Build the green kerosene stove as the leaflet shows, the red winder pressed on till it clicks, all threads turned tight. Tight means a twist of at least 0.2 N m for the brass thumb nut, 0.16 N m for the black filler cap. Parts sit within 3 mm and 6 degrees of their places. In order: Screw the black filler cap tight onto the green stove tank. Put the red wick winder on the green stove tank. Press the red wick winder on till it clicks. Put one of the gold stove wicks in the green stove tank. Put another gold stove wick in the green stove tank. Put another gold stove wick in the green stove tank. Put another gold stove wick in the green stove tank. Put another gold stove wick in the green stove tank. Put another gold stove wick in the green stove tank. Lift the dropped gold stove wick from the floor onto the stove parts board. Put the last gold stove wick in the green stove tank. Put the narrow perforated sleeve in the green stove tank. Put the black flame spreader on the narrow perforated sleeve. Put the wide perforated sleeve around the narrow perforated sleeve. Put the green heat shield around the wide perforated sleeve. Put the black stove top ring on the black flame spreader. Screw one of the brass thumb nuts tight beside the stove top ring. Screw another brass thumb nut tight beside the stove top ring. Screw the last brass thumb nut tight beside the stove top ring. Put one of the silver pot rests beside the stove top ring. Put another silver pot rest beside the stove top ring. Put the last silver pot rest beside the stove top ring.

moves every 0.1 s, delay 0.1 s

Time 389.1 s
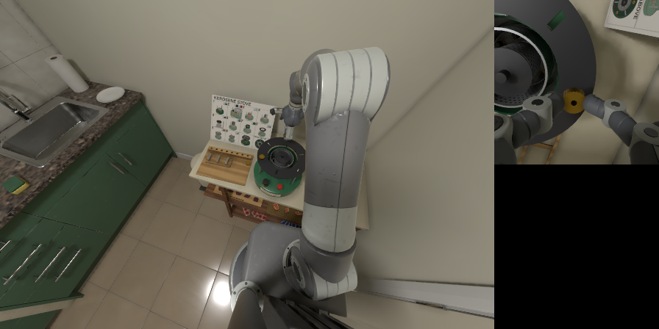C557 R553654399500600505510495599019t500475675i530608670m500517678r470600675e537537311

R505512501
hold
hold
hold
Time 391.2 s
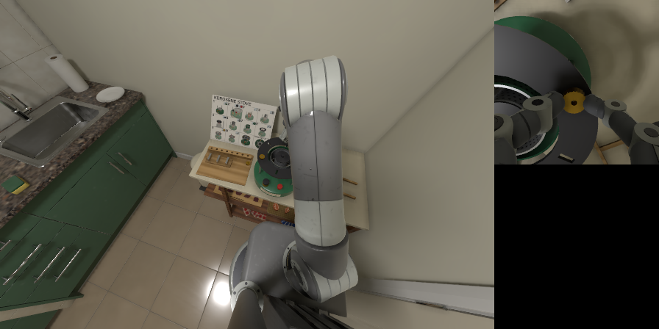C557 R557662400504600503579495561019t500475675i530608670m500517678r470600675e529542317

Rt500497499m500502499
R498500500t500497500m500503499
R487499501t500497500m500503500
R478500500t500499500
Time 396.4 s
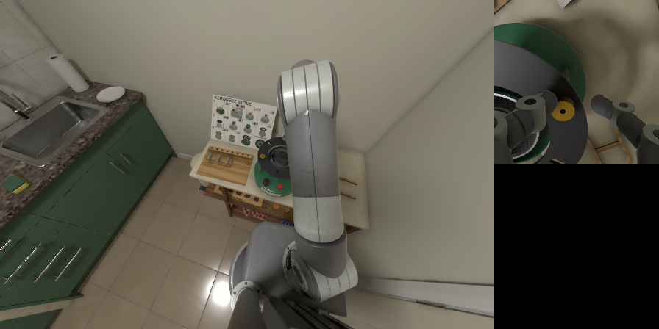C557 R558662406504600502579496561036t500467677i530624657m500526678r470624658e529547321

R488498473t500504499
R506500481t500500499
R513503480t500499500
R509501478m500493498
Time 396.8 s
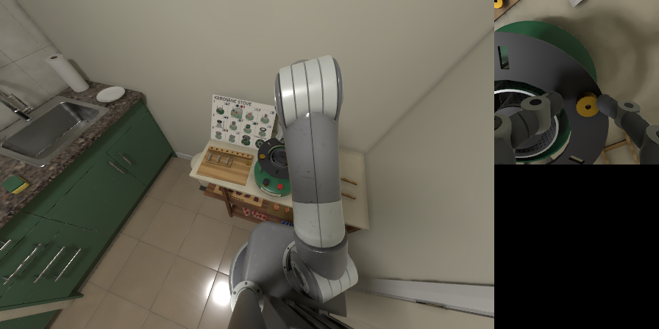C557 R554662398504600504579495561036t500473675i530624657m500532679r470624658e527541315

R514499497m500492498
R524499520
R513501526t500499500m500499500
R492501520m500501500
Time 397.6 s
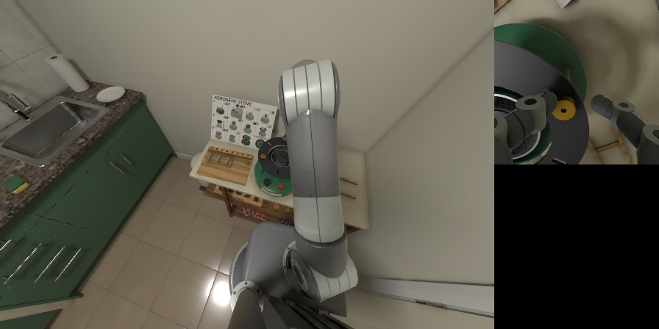C557 R558662406504600502579496561036t500467676i530624657m500526678r470624658e529546321

R488499473t500504500
R506499480t500501500
R512502480t500499500m500493498
R508500479m500491498
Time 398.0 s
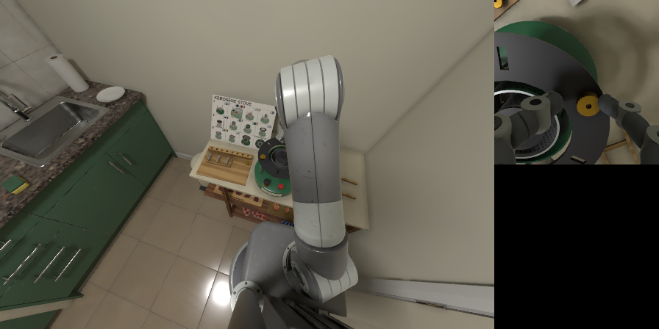C557 R554662398504600504579495561037t500473676i530624657m500533680r470624658e527541315

R514499497m500491497
R524499519t500499500m500494498
R513502525m500499500
R493501520m500502501
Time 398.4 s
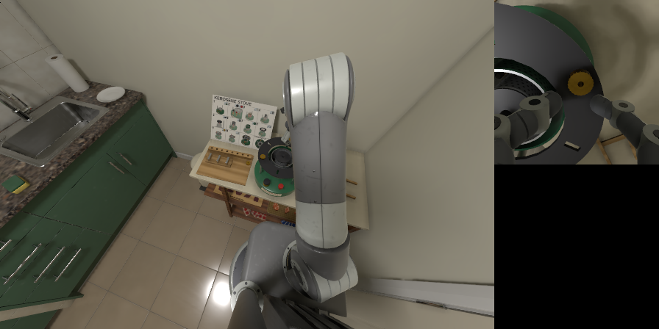C557 R561662397504600503579495561029t500472676i530624657m500524677r470624658e530541316

R486499522e491513512
R493501524t500505499
R499503504500500500500t500506499
R500503480499500501500
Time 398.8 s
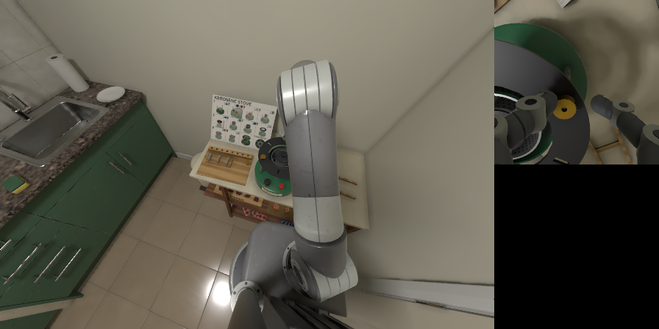C557 R558662406504600502579496561035t500467676i530624657m500526678r470624658e529547321

R500502477t500506499
Rt500505499
Rt500501500
Rt500499500
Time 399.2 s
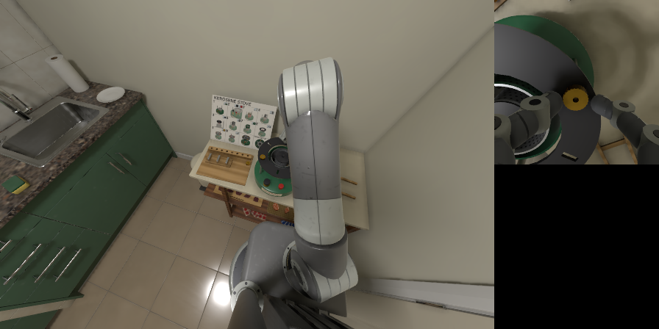C557 R557663400503600502579497561030t500473675i530624657m500526678r470624658e528544318

Rt500498500
hold
R493499501501500500500
R480498502501500499500
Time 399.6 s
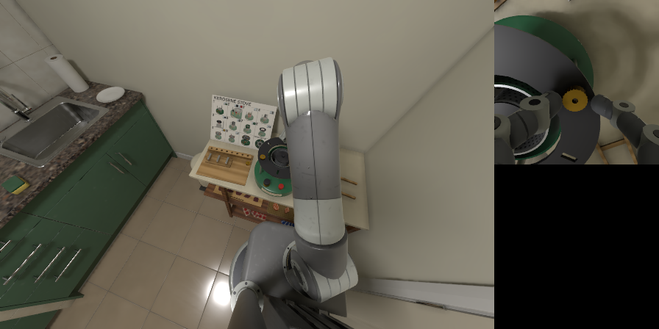C557 R557663400503600501579497561031t500472676i530624657m500526678r470624658e528544318

R482497498501500499500
R500499492
R511500484m500495499
R509501476500501500500m500493498
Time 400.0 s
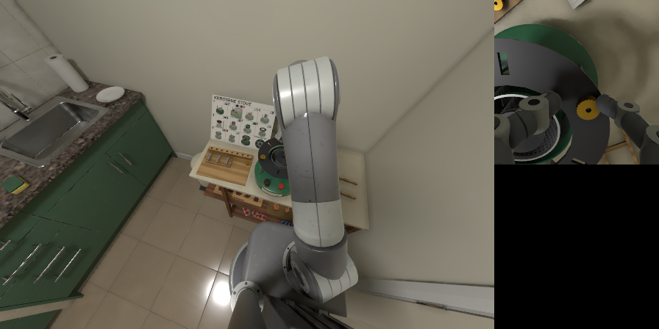C557 R554662398504600503579495561037t500471676i530624657m500532679r470624658e527541314

R510500485m500492498
R521500509m500491498
R520501524m500495499
R502501522m500500501
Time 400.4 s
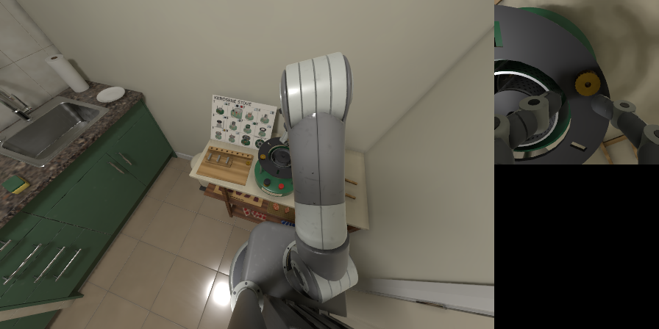C557 R559662397504600504579495561031t500471675i530624657m500525677r470624658e529541315

R488499519t500501500m500502501
R490501525t500505500
R490503515t500506499
R481502489t500506499m500501500
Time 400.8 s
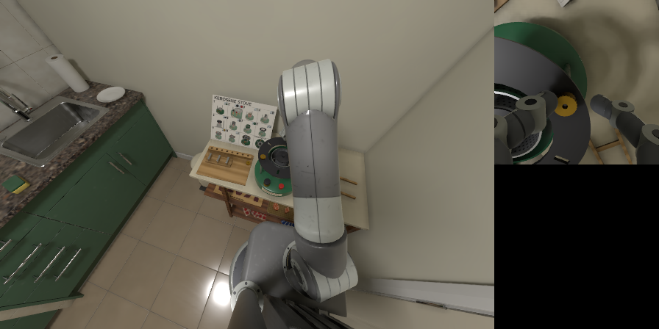C557 R558661406504600503579495561035t500467676i530624657m500525678r470624658e529546321

R481499474t500505499
R498498477t500501500
R512501482t500499500
R510503477
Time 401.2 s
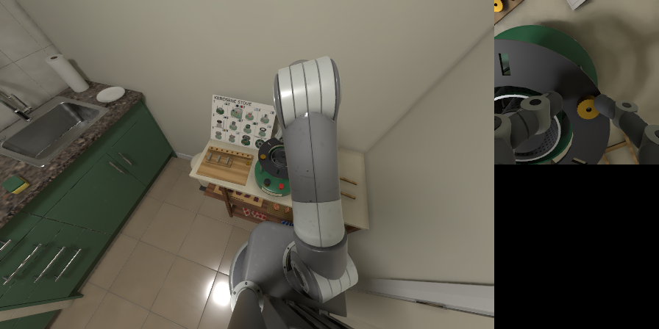C557 R553661400504600504579494561034t500473675i530624657m500530679r470624658e527542316

R510501485m500495499
R521500509m500494499
R521501524
R502501523m500499500
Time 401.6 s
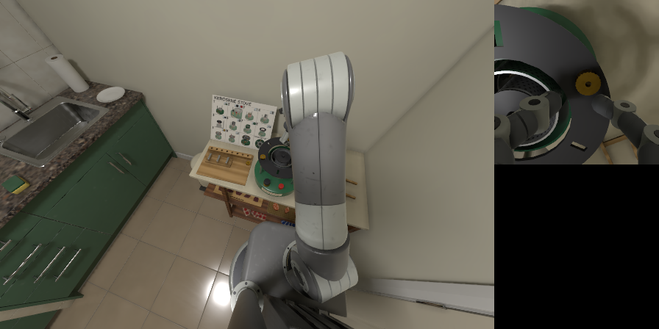C557 R560662397504600504579494561031t500472676i530624657m500526678r470624658e530540315

R487499519m500501500
R489501525
R490503516t500506499
R481502490e486494490
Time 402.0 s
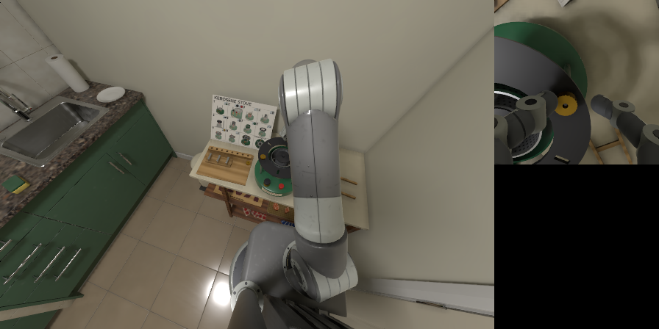C557 R558662406504600503579495561035t500467676i530624657m500526678r470624658e530546321

R481499474
R498498476t500501500
R512500482t500499500
R511503477m500495499
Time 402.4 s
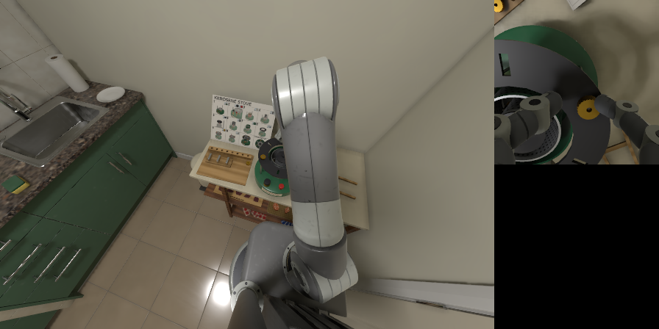C557 R553661400504600504579494561035t500472676i530624657m500531679r470624658e526542316

R510501486
R521500509m500495499
R521501524m500498500
R501501523
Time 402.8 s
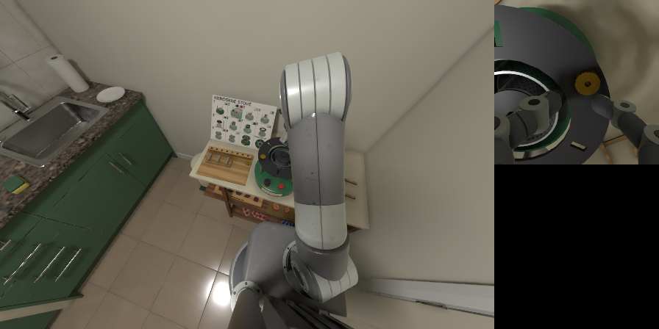C557 R560662396504600504579494561032t500471676i530624657m500526678r470624658e529541315

R487499519m500501500
R488500526t500504500
R490503516m500501500
R481502490t500505499
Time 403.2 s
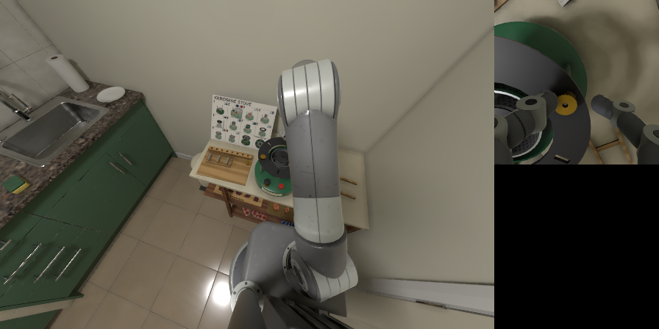C557 R558662406504600503579495561035t500468676i530624657m500526678r470624658e529546321

R481500473t500505499
R498498477t500501500
R512500482
R510503478t500499500m500496499
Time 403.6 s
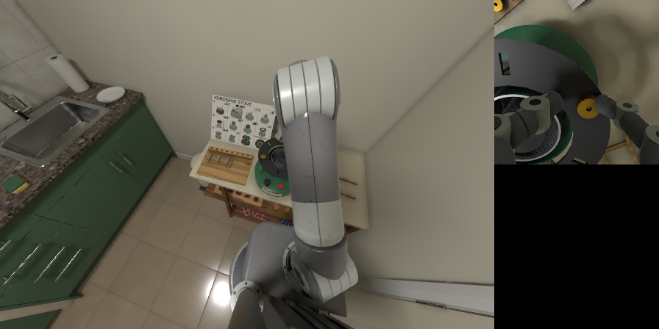C557 R553661400504600504579494561034t500473676i530624657m500530678r470624658e527542316

R510502486t500499500m500496500
R521500509m500495500
R521500524m500498500
R502501523
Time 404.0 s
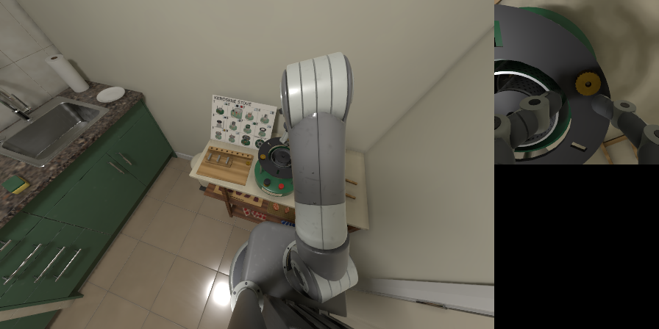C557 R560662396504600504579494561031t500472676i530624657m500526678r470624658e530541315

R487499519m500501500
R488500526
R490503516t500505499
R481503490t500505499e486495490
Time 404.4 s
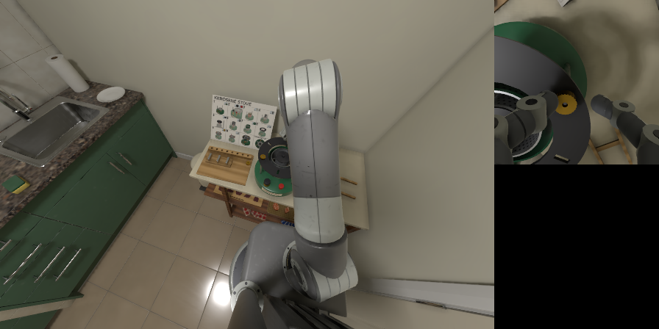C557 R558661406504600503579495561035t500468676i530624657m500526678r470624658e530546321

R480499473
R497498477t500501500
R512500482t500499500
R511503478
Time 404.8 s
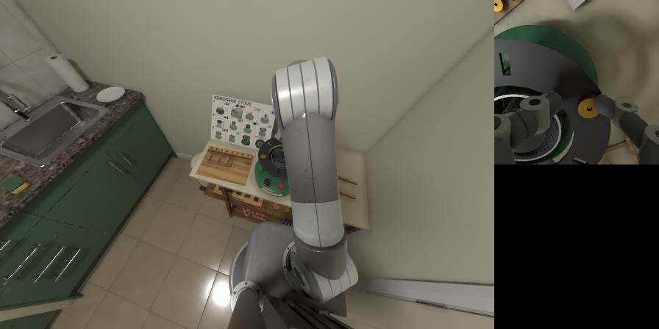C557 R553661400504600504579494561034t500472676i530624657m500529678r470624658e526542316

R511503486m500497500
R521501509
R521501524
R502501523m500500501
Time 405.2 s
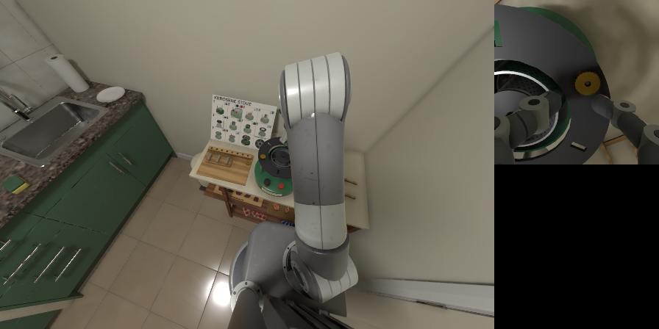C557 R560662396504600504579494561032t500471676i530624657m500526678r470624658e529541315

R487499519m500501500
R488500526t500504500
R490503516t500505500
R480502490t500505500
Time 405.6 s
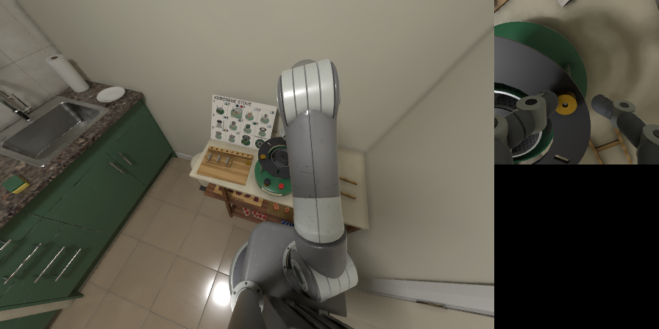C557 R558661406504600503579495561035t500468676i530624657m500527678r470624658e529546321

R481499473t500504499
R498498476t500501500
R512500482t500499500m500499500
R511504478
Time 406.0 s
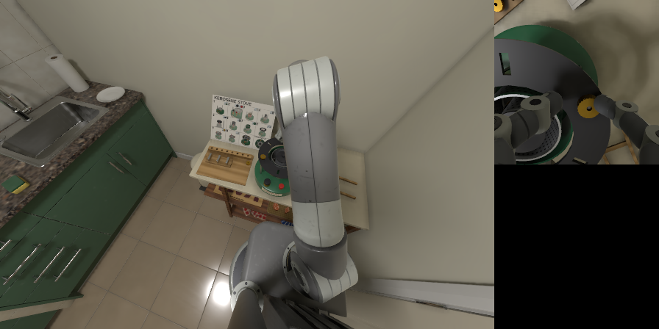C557 R553661400504600504579494561033t500473676i530624657m500529678r470624658e527542316

R511503486m500498501
R522501510
R521501524
R501501522
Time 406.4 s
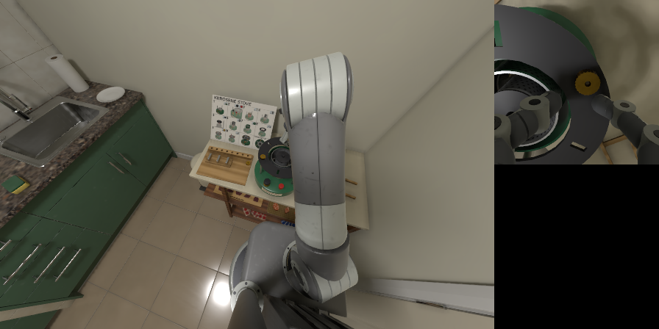C557 R560662397504600504579494561032t500472676i530624657m500527678r470624658e529541315

R487499519
R488500526
R496504517500500500500t500504499
R499504489499500501500
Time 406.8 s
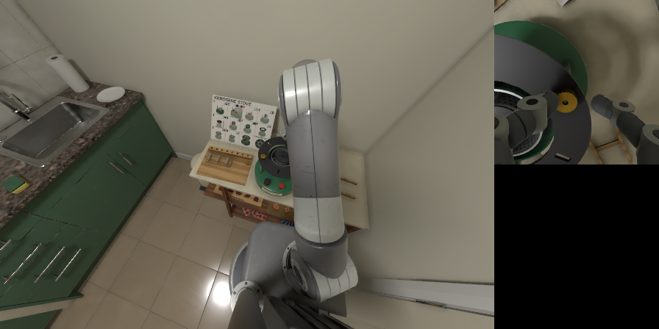C557 R558661406504600503579496561035t500468676i530624657m500526678r470624658e529546321

R499502476t500505499
R500501483500500501500
Rt500501500
Rt500499500
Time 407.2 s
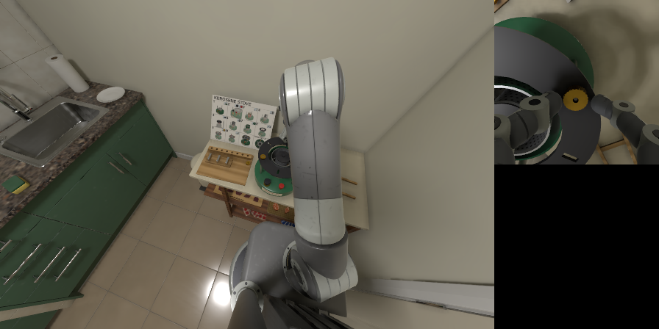C557 R557662401502600502579497561030t500472676i530624657m500526678r470624658e529544319

hold
hold
hold
R500500500
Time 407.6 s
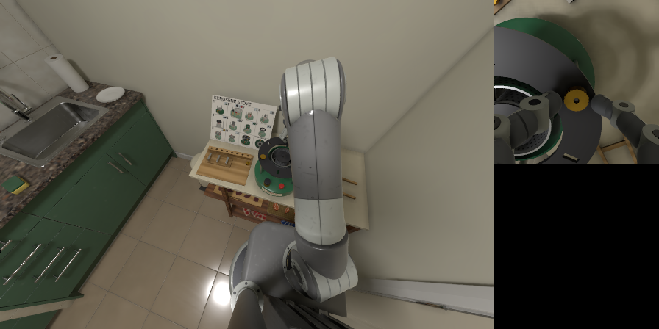C557 R557662400502600502579498561031t500472676i530624657m500526678r470624658e529544318

hold
hold
hold
R488499501501500498500e488500497
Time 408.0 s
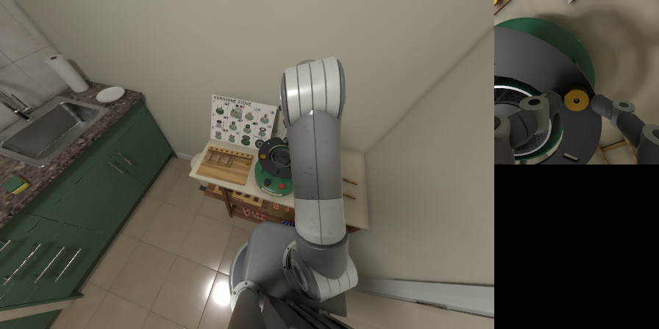C557 R557662400502600502579498561031t500471676i530624657m500526678r470624658e529544318

R479499501
R491499496501500498500
R509500488
R512501480
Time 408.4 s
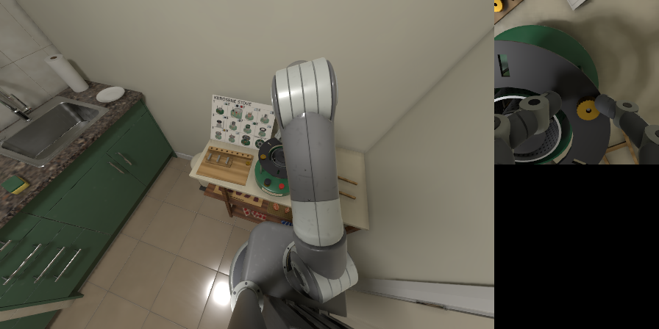C557 R553662400504600503579495561036t500471676i530624657m500530679r470624658e526543316

R509502477m500494498
R515501497
R525500519m500495498
R513501525m500500501
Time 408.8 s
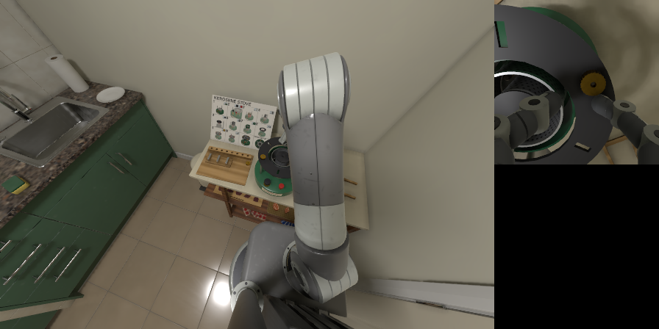C557 R558662395504600504579494561031t500471676i530624657m500526677r470624658e528540315

R492500520
R486499522m500502501
R492502524t500504500
R499505502499501501500t500504500
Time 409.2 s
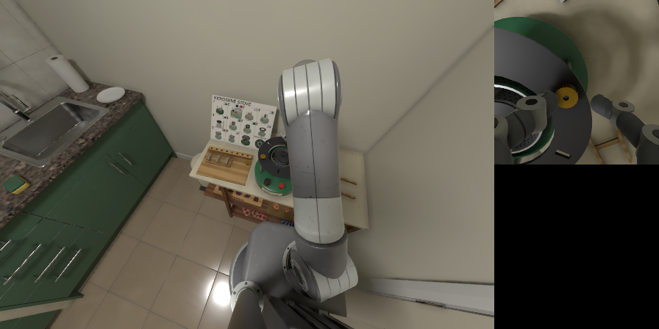C557 R559661405504600503579495561034t500468676i530624657m500526678r470624658e529546321

R499504479499500502500t500505500
R499502478
R501501490
Rt500500499
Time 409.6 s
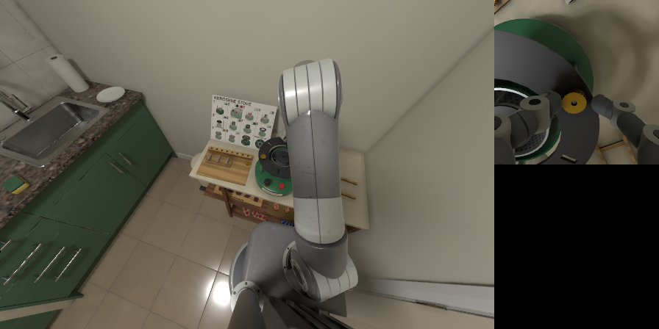C557 R557662401502600502579497561031t500472676i530624657m500526678r470624658e529544320

Rt500499500
Rt500498500
R500500500500501500500t500505500m500495500
R500501501500504500500t500505500
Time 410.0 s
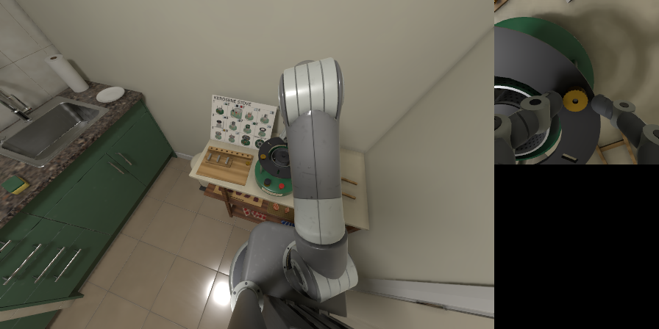C557 R557663401502600502579497561031t500472676i530624657m500526678r470624658e529544319

Rm500495500
R501500500500499500500t500499500m500495500
R501500500500497500500m500495500
Rt500504499m500495498
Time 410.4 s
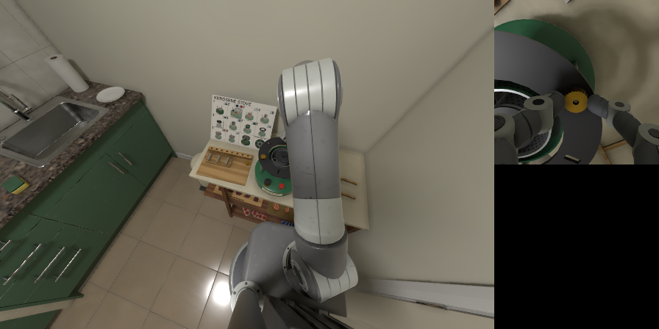C557 R557663401502600502580497560023t500475676i530624657m500521678r470624658e529544319

R500500500t500516495i500495504m500481492r500498501
Rt500526490i500493506m500468484r500495505
Rt500528487i500492506m500462479r500492507
Ri500492506r500492506
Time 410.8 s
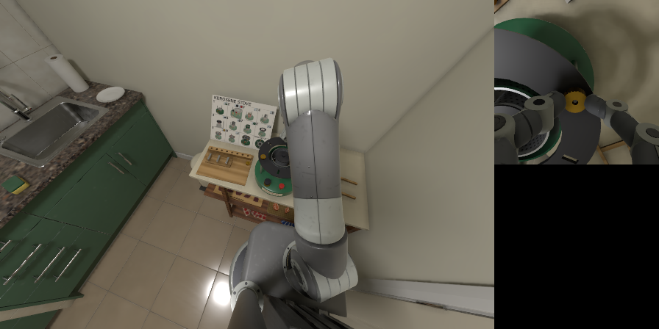C557 R557663401502600501580497560018t500477676i530621660m500519678r470620662e529544319

Rt500527487i500492506m500462479r500492506
Rt500527488i500492505r500493505
Ri500492505r500494504
Ri500492505
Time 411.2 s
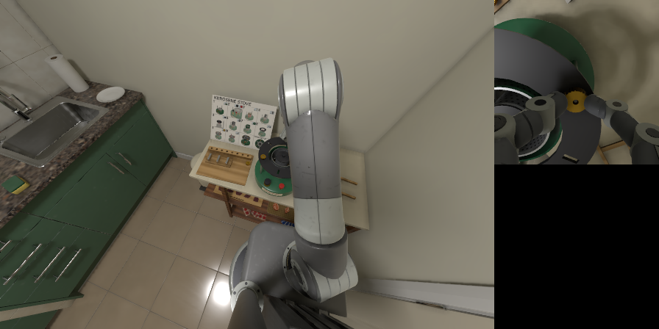C557 R557663401502600502580497560017t500478675i530611667m500518677r470611668e529544319

Rt500518492i500492505m500470483r500497502
Ri500492504m500469483r500497502
Rt500518492i500492504m500468482
R500505499500510500500
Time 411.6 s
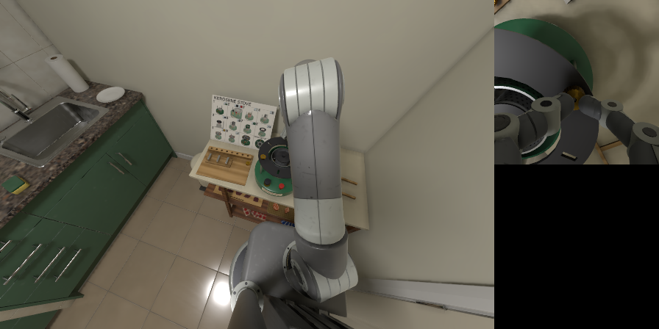C557 R558662401502600502580497560004t500485673i530601673m500512675r470606671e529544319

R500505499500533500500
R500505499499551500500e476513506
R500505499499557500500
R499505499500547499500i500498501
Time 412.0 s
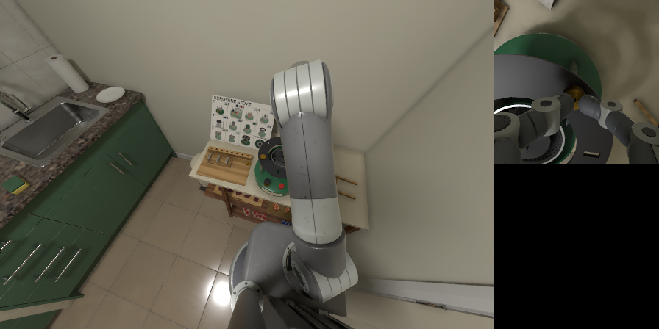C557 R558662401502600501598498521003t500485673i530596676m500512675r470605672e524546320

R499505500500524499500
hold
R499505500500502500500
hold
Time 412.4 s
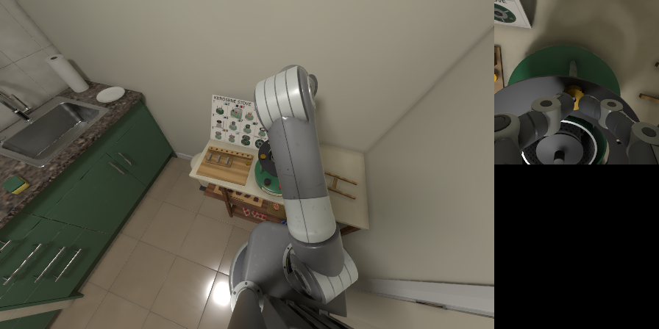C557 R558662401502600500598498480003t500485673i530595676m500512676r470605672e519549321

hold
R499505500499514500500
R498505499499525500500
R498505499500518499500
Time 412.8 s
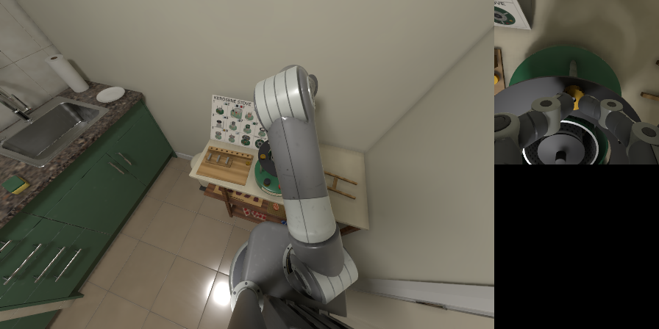C557 R558662401502600500596498472003t500485673i530594676m500512675r470605672e518549321

R498505500500508500500
R499505500499503500500
hold
hold
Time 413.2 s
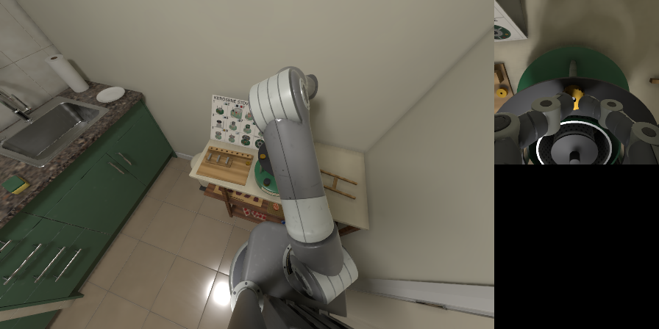C557 R558662401502600499591498458004t500485673i530594676m500512676r470605672e516551321

R499504500i500501500m500469482r500501499
R499503500t500508496i500508496m500481490r500506496
Rt500489501i500517491m500506499r500510493
Rt500476503i500522486m500524502r500512491
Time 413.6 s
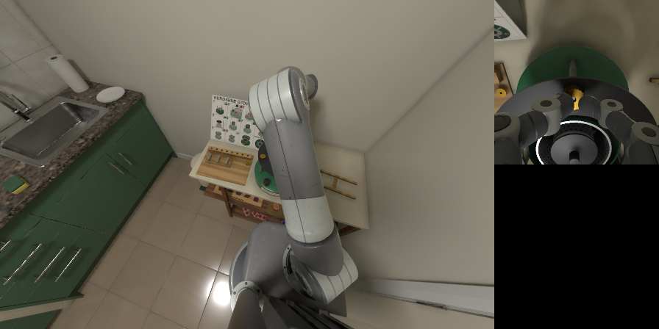C557 R558661400502600499591497458004t500485673i530597676m500512676r470606671e516551321

Rt500473503i500520486m500529503r500511491
R498501501t500471504i500515489m500522503r500512490
R499492501t500486501m500509501r500508493
R499483500500499500500t500497500
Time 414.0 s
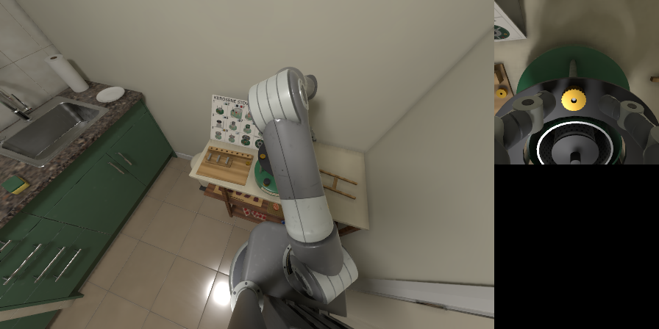C557 R557662400503600498590497457056t500459676i530623659m500538678r470622659e516550320

R491486498500495500500t500502500
R480494498500488500500t500503500
R462499498500478500500
R447501496500469500500
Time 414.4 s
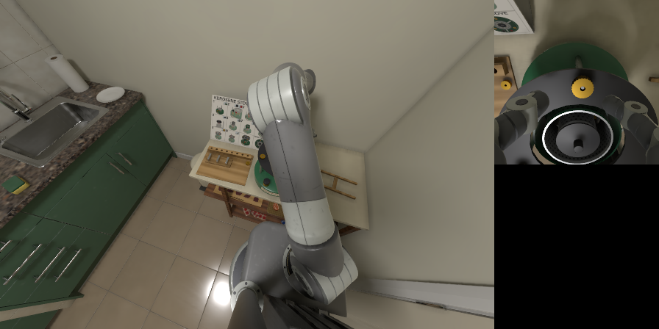C557 R553657400503600499594497465057t500458676i530625657m500539678r470624657e515548318

R439501495501464499500
R438501495501463499500
R438501495500463499500
R439502495500464499500
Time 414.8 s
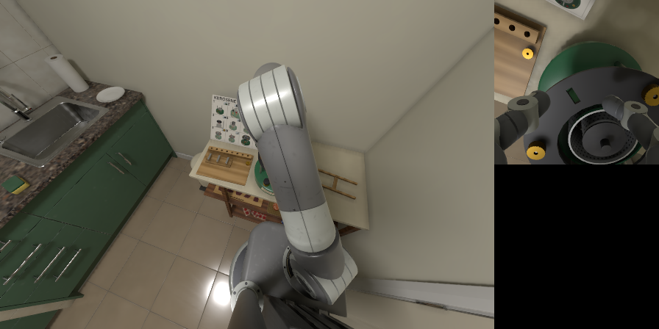C557 R528657398504600502599496517056t500459676i530625657m500539678r470624657e511544310

R447509496500469500500
R458519497499475500500
R475536498499485500500e486515510
R488550499500493500500e486521515
